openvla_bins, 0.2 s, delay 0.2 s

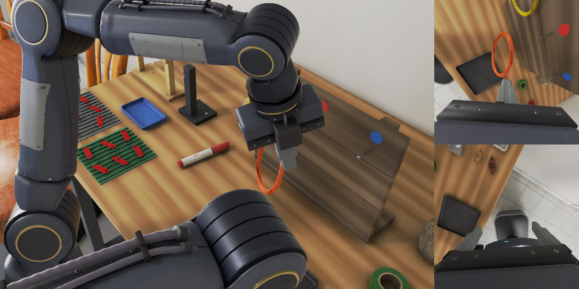R 22 246 464, 0 75 66, -30 63 -72, 110. L 110 25 664, 24 65 72, 95 -32 -2, 0. Camera 1493, 0 -75 -66

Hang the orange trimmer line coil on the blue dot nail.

128 128 128 128 128 128 255 153 135 114 128 114 107 1
